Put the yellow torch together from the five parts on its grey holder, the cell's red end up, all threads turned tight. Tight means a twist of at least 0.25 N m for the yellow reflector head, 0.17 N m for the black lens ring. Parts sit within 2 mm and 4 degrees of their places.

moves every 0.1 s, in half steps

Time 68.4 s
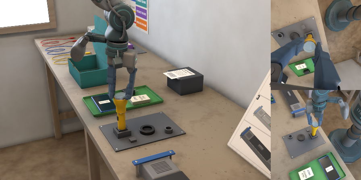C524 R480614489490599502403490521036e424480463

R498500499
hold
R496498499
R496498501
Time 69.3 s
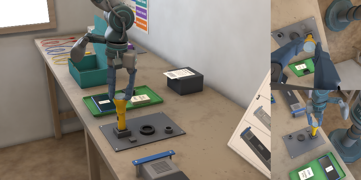C524 R480614489490599502403490521036e424481464

hold
hold
hold
hold
hold
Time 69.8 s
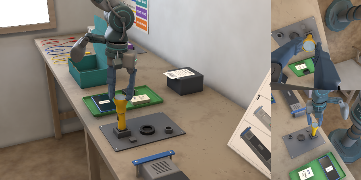C524 R480614489490599502403490521039e424481464

R498500499500500500511
hold
hold
hold
R500492500499500496500
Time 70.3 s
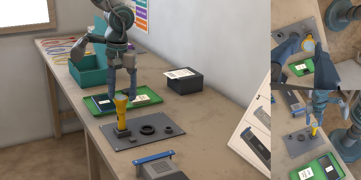C524 R480614489490599502403489521050e424481464

R502482501498500492500
R503482503497500488500
R506492509497500488500
R508504508498500490500
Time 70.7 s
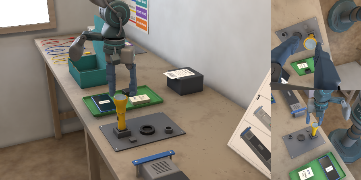C524 R480612489496600501402496521050e421478464

R505508505498500492500
R500506500
R500500498
R502498498
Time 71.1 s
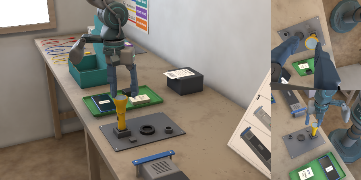C524 R482613490500600500402500521050e421479465

R504498497
R504498497
R504498497
hold
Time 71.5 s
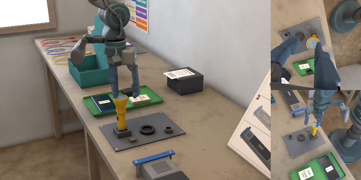C524 R483614490500600500402500521050e422479465

R502498500
R504498499
hold
R500496498
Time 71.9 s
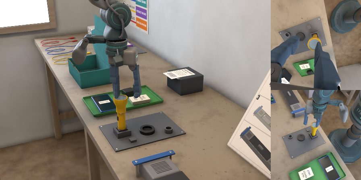C524 R484614490500600500402500521050e423480465

hold
R496490499
R492480500
R484474501
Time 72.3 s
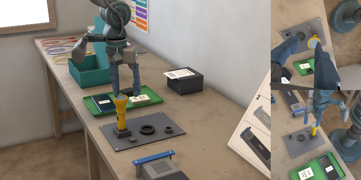C524 R484612490500600500402500521050e421478464

R474480503
R475488505
R486494503
hold
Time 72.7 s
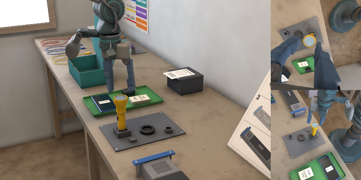C524 R479609491500600500402500521050e418476464

hold
hold
hold
R515496505502504498514
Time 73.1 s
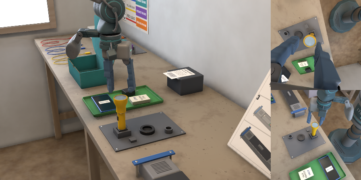C524 R479609490500600500402500521050e418476464

R539496512503508495500
R564500521507518492500
R576506527509526494500
R571528526508530498500
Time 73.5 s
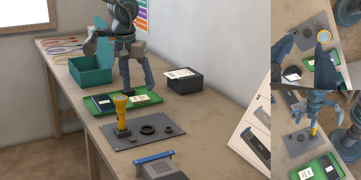C524 R494610495504600504406502535064e424481465

R555550520507532502500
R530570510505534507500
R511580504503532510500
R500590500500528512500
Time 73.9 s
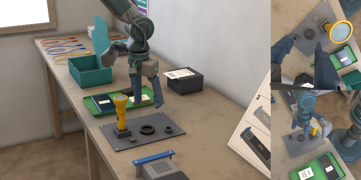C524 R500626498498600506418495557064e435493468

R497590499501524512500
R498574497500514507500
R499552496500506503500
R499524498
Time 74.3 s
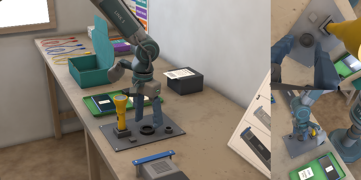C524 R500641497493600506424491564064e443505470

R497506500500500500500
hold
hold
R499512498
R499526498
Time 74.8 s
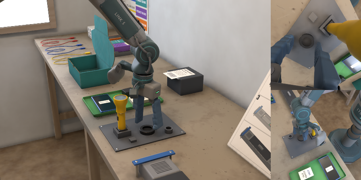C524 R500642497493600506424491564064e444507471

R500530497
R502524496
R500512497
hold
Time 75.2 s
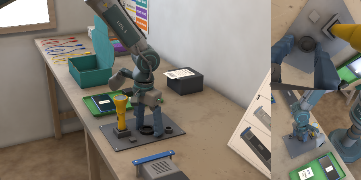C524 R500648497493600506424491564064e446511471

hold
R497498500500500500483
hold
hold
hold
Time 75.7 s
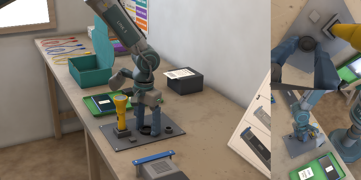C524 R501648497494600506424491564051e446511471

R497498500
hold
R497498500500500500495
hold
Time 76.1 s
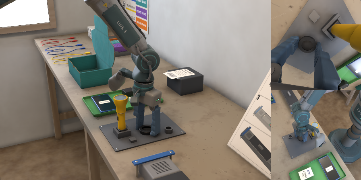C524 R500648497493600506424491564051e446511471

hold
R499476498500498500500
R499454498500494500500
R499430498500484500500
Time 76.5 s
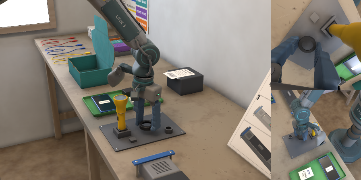C524 R500642496493600505422491561050e444508470

R497418500500472500500
R497404500500454500500
R492396498498442501500
R474396494499436503500
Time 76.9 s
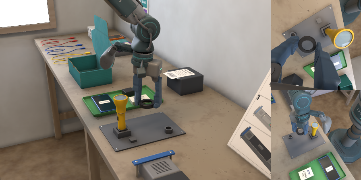C524 R499621496492600503405492530050e437496468

R452410487499434503500
R426440481500438500500
R408472478498448500500
R418492480498464502500
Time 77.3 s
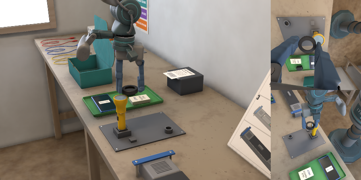C524 R483611492492600499401492488050e425482466

R439498486500480502500
R469500492
R488500496
hold
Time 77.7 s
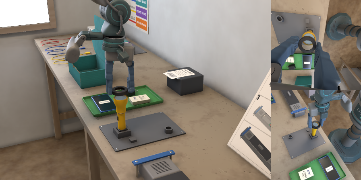C524 R478611491492600499402491482050e421479465

R498498500
hold
R499500492
R500506484
R500508484
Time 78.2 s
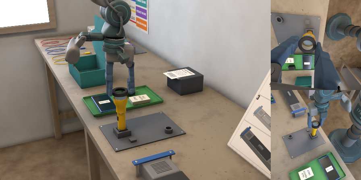C524 R478612489491600499402491482050e422479465

R500506488
R499504494
R498504498
R498504500
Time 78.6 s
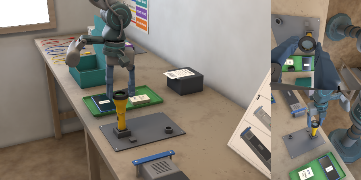C524 R478613488491600499402491483050e423480464

R498502500
R498502500
hold
R498500500
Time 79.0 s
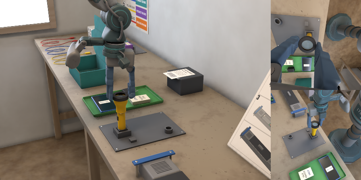C524 R478615488491600499402491483050e423480464

hold
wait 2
R498500500
R498504500
R498504500
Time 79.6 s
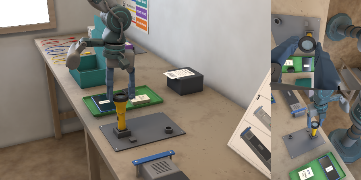C524 R478615488491600499402491483050e424480465

R498502500500508500500
R498502510500548500500
R499502520500594500500
R504502526498616500500
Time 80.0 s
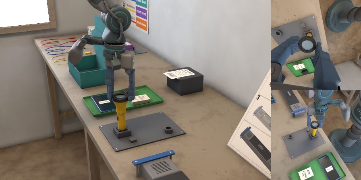C524 R478615490492600502402491517050e424481465

R511502524500620500500
R516502521502620499500
R519502516502622499500
R522502511500622497500
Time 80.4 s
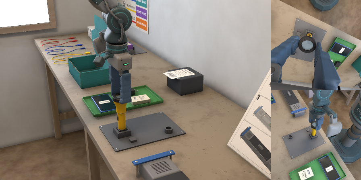C524 R482616495496600508462491592050e424481465

R526502507499620497500
R527500499501620498500
R526500493500620498500
R524500487500620498500
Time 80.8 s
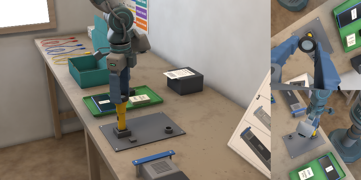C524 R488616495504600508548492587050e425481465

R521500482499620498500
R515500477499622498500
R510502474498622499500
R503502472498620499500
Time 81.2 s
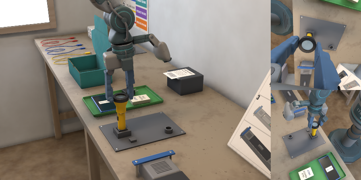C524 R491616490508600502598492517050e425482465

R498500470498620499500
R493500472498620500500
R488502476498612500500
R489502485498572501500
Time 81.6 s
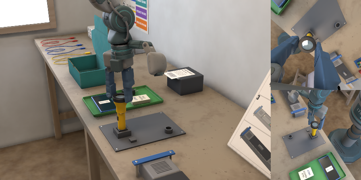C524 R490616485507600495579492440050e425481464

hold
hold
hold
R499500498499502498510
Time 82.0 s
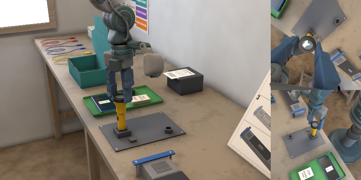C524 R490616485506600495576492436050e425481465

R499500498499502498508
R497500500500500500500
R497498500
R503496503500474500500
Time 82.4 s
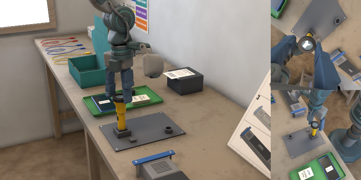C524 R490616485506600495577492437059e425482465

R509496513500430500500
R511498522501398502500
R507502526502388504500
R499506525502386506500
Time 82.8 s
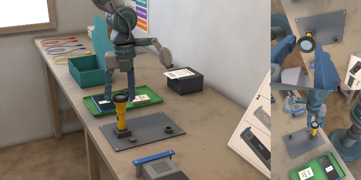C524 R492617490506600500600494506059e426483465

R492508527501386508500
R486508524499386508500
R481508521498386506500
R476506518498386503500
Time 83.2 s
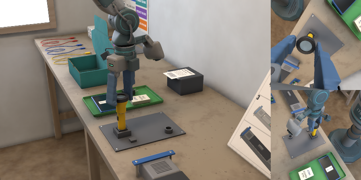C524 R489619495501600500561499579059e428485468

R471502514499386501500
R472498508501388502500
R473498501501388502500
R471498496500388500500
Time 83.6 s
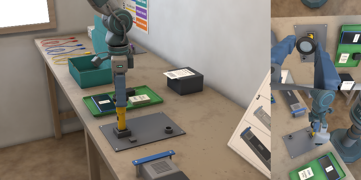C524 R484619496500600500492500600059e426484469

R471498491500386500500
R473496486499386502500
R479498479501388503500
R484498475501388501500
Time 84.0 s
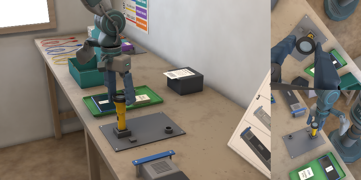C524 R479619493500600500414500551059e423481468

R487498472500386500500
R492498473500386500500
R498498472500388500500
R506498472500388500500
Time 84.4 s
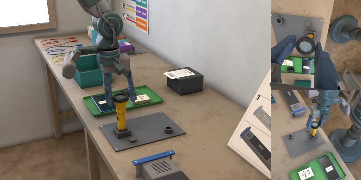C524 R478619487500600501405500469059e423480465

R512496474498386500500
R514498478498386499500
R517498483500386500500
R523498487500388500500
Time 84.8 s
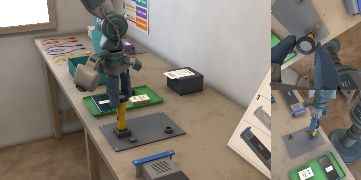C524 R481619483500600501451500413059e425480462

R527498494499388498500
R519498500499412498500
R508496501500456500500
hold
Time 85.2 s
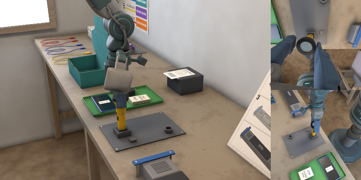C524 R486619482499600500511500401059e427482462

R498498500
hold
R498498500500502498488
hold
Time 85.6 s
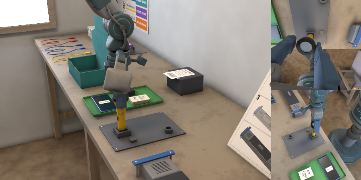C524 R486619482500600500510500400059e427482462

R498496500500500500500
hold
hold
hold
R492498501500526500496
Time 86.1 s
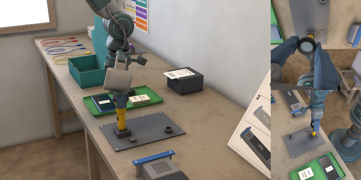C524 R486619482500600500510500400050e427482462

R482498502500574500500
R474498507498608500500
R474500512500618500500
R476500516500620500500
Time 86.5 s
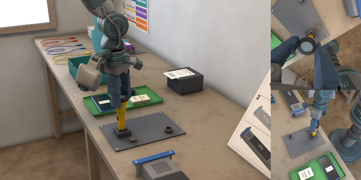C524 R481619484500600499444500417050e424480463

R482500519502620499500
R487498523501620501500
R492498525502620501500
R496500526503618499500
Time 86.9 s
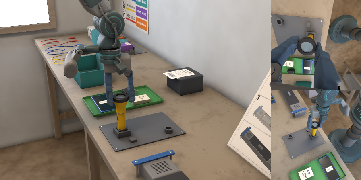C524 R479619488500600499402500481050e423480466

R502500524500618498500
R509500523502620498500
R514500520501620497500
R518500517501620497500
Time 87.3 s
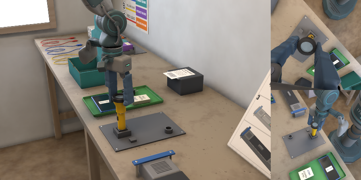C524 R480619494500600499431500573050e424482468

R523500511500620497500
R525500505499618497500
R525498500501618498500
R525500492500620498500
